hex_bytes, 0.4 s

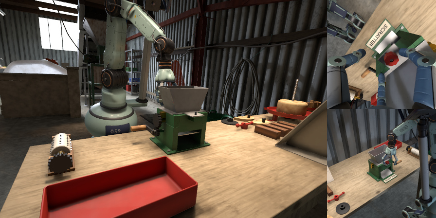R 17 142 794, 7 100 -5, 65 -8 -76, 84, tips 0 -49 147, 46 26 146, -41 24 147. Base. Camera 314, 1 22 97, 100 -5 0

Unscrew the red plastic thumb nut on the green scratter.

7517787EF8B97AAA2C29A8007D77FC7BC7DC8367E28137F8800800800
